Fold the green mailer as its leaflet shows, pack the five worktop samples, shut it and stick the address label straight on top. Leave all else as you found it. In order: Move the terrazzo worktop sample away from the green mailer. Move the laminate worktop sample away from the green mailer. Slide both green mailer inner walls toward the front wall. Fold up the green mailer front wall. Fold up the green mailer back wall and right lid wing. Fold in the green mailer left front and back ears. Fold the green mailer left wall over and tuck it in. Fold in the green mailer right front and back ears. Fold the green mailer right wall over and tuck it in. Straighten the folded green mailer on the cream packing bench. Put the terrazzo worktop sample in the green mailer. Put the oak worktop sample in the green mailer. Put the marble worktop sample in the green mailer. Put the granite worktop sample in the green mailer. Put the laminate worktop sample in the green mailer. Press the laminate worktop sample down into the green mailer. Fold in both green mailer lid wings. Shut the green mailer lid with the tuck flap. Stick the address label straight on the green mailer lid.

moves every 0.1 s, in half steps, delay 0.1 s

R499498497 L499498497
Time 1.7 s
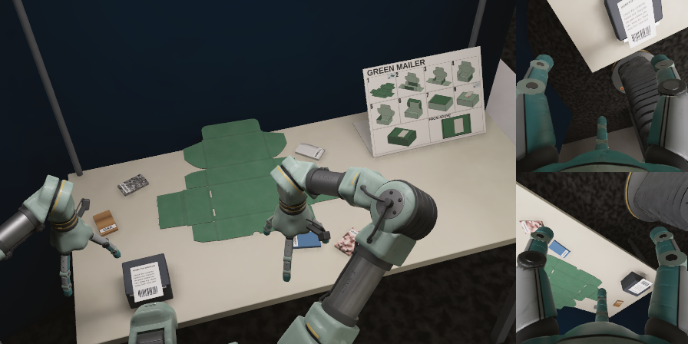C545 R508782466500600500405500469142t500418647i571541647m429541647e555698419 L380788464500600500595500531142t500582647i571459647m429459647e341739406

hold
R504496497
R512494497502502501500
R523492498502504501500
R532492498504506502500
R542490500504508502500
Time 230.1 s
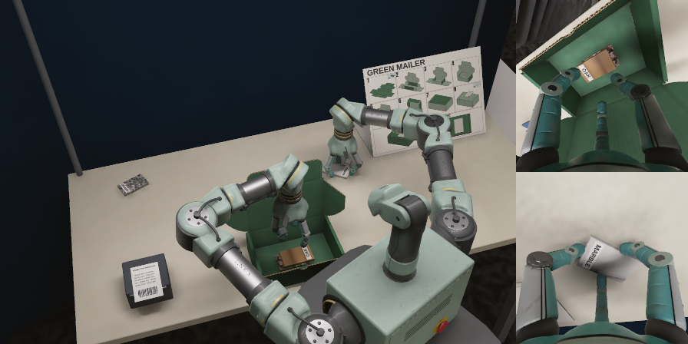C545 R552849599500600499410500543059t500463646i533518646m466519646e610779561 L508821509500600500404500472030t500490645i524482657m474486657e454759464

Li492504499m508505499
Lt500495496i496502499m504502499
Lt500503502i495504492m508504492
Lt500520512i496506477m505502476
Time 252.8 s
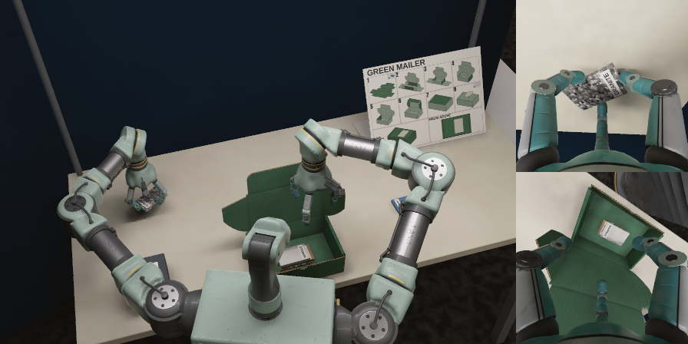C545 R527791512500600500402500479097t500444646i549529647m451529647e589741480 L399828557500600500434500425059t500537646i532482646m466481646e377772489

R644458522500516500500 L522342491
R651480523500516500500 L524340491500506500500
R653492524498516499500 L524340491500506500500
R653496524501516498500 L527342490500506500500
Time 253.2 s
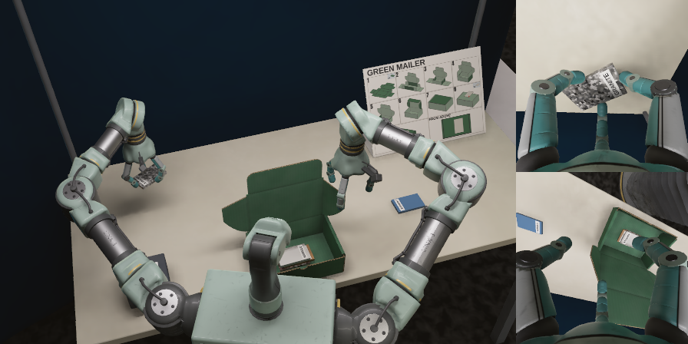C545 R552786517499600500401499488097t500444646i549529647m451529647e603739469 L403802556500600500431500427059t500537646i532482646m466481646e381757490

R654498525501516498500 L540348486500510500500
R654498525501518498500 L556356480500516500500
R654500525500518500500 L584374473500524500500i488504497m513505497
R653502524500518500500 L608396467500530500500
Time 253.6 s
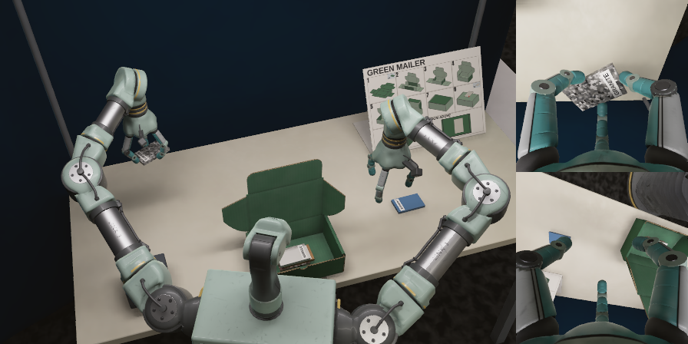C545 R578786521499600500400499499097t500444646i549529647m451529647e612741460 L412777553500600500425500433059t500537646i532482646m466481646e389741490

R651516523501516498500 L629426462499534502500
R644536522501516498500 L640452456500538500500
R628566519501514498500 L646468454500540500500
R607596517501512498500 L648476453500542500500
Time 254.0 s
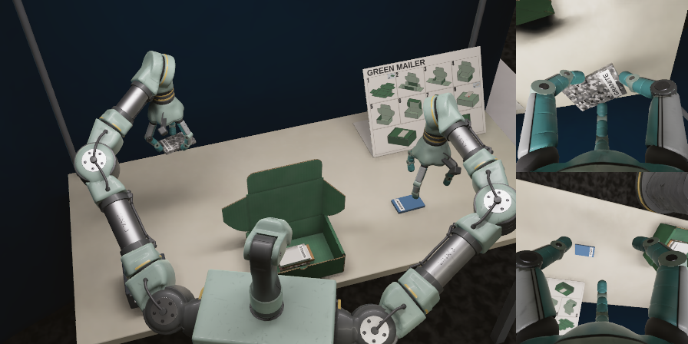C545 R605793526499600500400499509097t500444646i549529647m451529647e617745457 L438767545500600500411500454059t500536646i532481646m466481646e398734491

R577620510501508498500 L648478453500542500500
R554636508501506498500 L648480453500542500500
R536642504501504498500 L648478455501542498500
R528638502501504498500 L648478455499542497500
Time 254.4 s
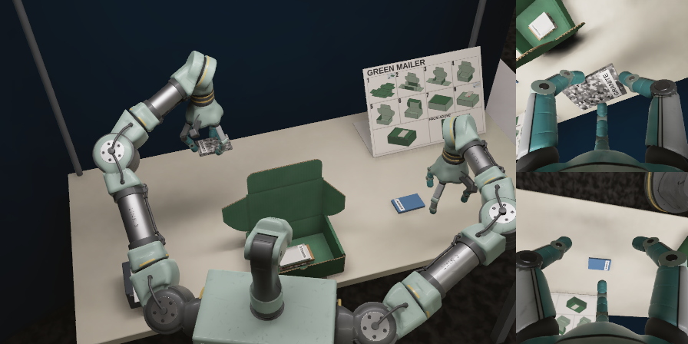C545 R615814528499600500401499512097t500444646i549529647m451529647e622758457 L461764539499600500403499474059t500536646i532481646m466481646e411730495

R520616500 L648478455499542497500
R513588500 L646480454498540499500
R507552499 L644480453500540500500
L636480456501538498500
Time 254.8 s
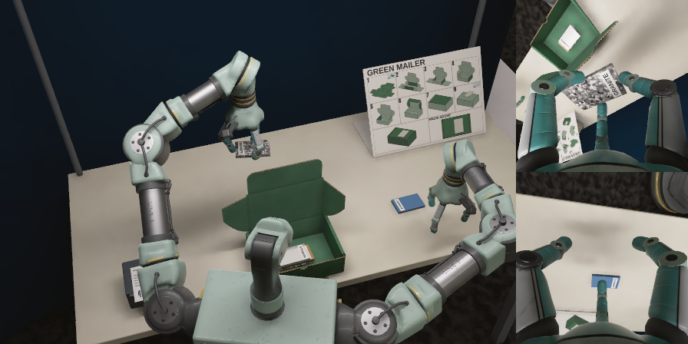C545 R618832528500600500401500514097t500444646i549529647m451529647e624767457 L487761531499600500400499498059t500536646i532481646m466481646e430726497

L616482462501534498500
L587486470501526498500
L551490482
L522494491i487504497m514504497
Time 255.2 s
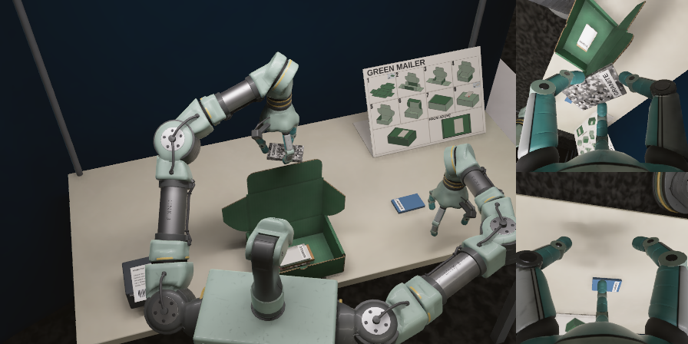C545 R618833528500600500401500514097t500444646i549529647m451529647e624768457 L504758526499600500401499515059t500536646i532481646m466481646e445724496

hold
hold
hold
hold
hold
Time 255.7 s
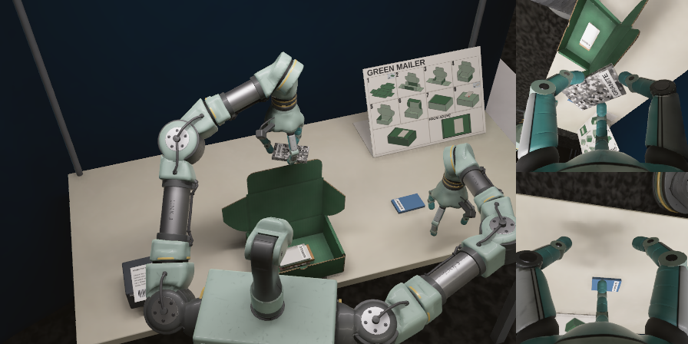C545 R618832528500600500401500513097t500444646i549529647m451529647e624768457 L505758526500600500401500516059t500536646i532481646m466480646e446724496

hold
R495496497 L493498497
hold
hold
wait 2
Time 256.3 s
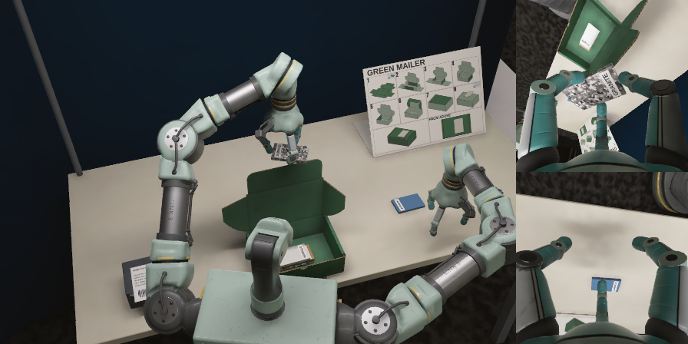C545 R618832528500600500401500514097t500444646i549529647m451529647e624768457 L504758526500600500401500516059t500536646i532481646m466480646e445724496

L497498496500502500500 B500499501
B498494507
B495483520
B491470534
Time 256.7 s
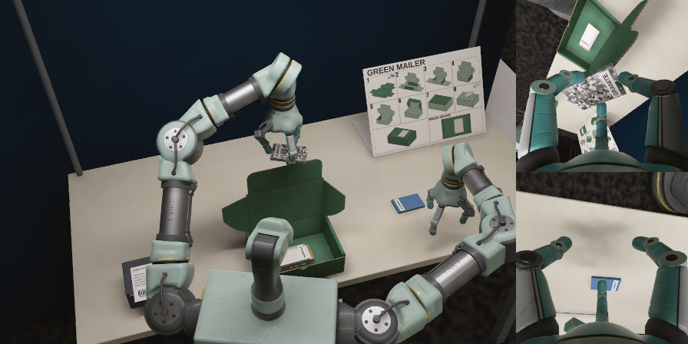C545 R617832530500600500401500511097t500444646i549529647m451529647e625768459 L503759525500600500401500514059t500536646i532481646m466480646e446724494

R504498495 B489459547
B487450556
B486445562
Lt500495499i486503497 B485442565
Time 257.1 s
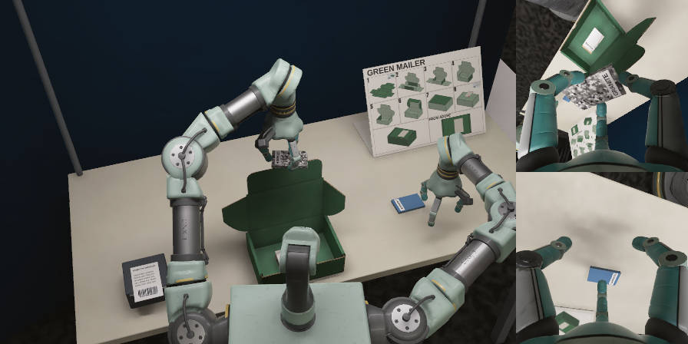C545 R616832541500600500400500495097t500444646i549529647m451529647e635768472 L505758517500600500400500498059t500536646i532481646m466480646e452724478

B486443565
B487447562
B488454554
L492498498 B489463543
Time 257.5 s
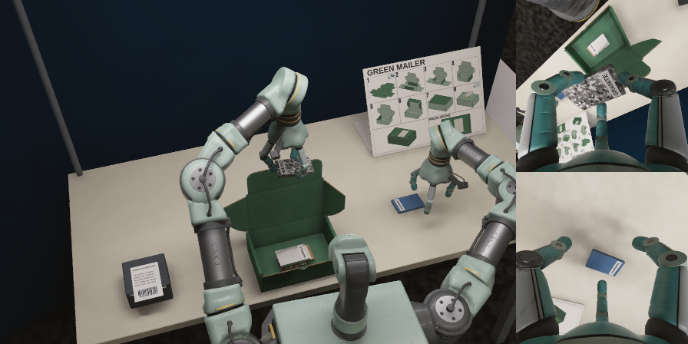C545 R612833553500600500403500477097t500444646i549529647m451529647e642768489 L507758510499600500402499480059t500536646i532480646m466480646e461724461

B492474530
B496486516
hold
hold
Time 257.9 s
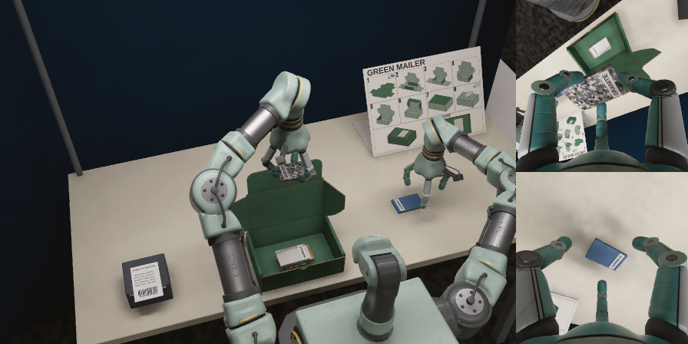C545 R610832557500600500404500471097t500444646i549529647m451529647e644768495 L507758508499600500403499475059t500536646i532480646m466480646e465724456

hold
hold
hold
hold
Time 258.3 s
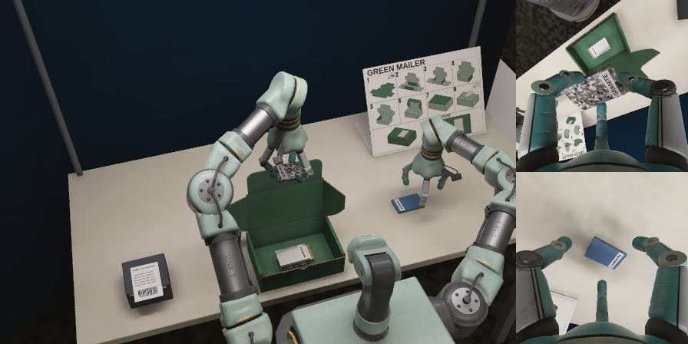C545 R610832557500600500404500471097t500444646i549529647m451529647e644768495 L507758508499600500403499475059t500536646i532480646m466480646e465724457

hold
hold
hold
hold
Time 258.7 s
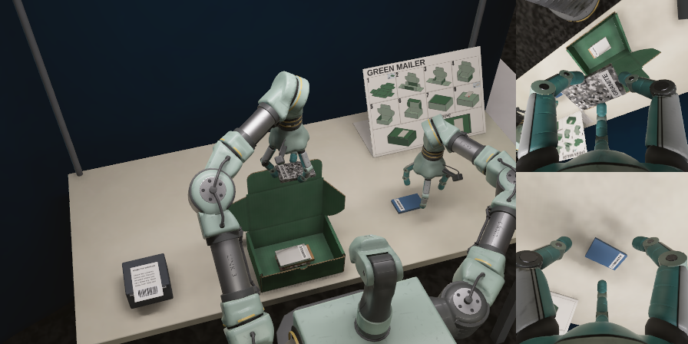C545 R609832557500600500404500472097t500444646i549529647m451529647e644768495 L507758508500600500403500475059t500536646i532480646m466480646e465724457

hold
L500502496
L499526497
L497558496
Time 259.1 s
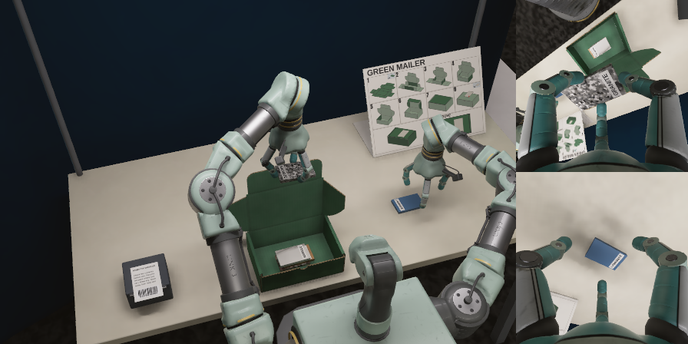C545 R610832557500600500404500472097t500444646i549529647m451529647e644768495 L507759508499600500403500475059t500536646i532480646m466480646e464725457

L498598499
L499624497
L501642498
L502646496t500496499
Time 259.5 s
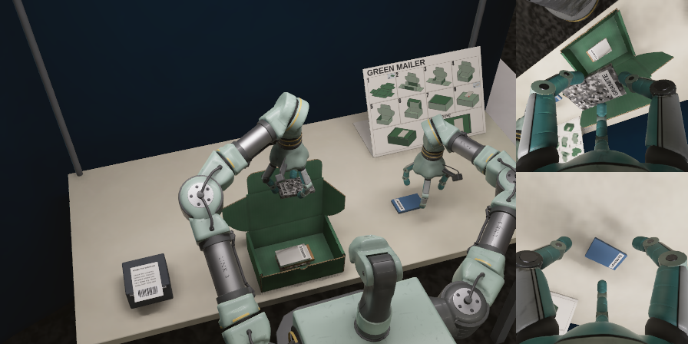C545 R609832557500600500404500472097t500444646i549529647m451529647e644768495 L507779508499600500403499475059t500536646i532480646m466480646e457738462

L502648496
L502648496m514504496
L502648496
L501646498
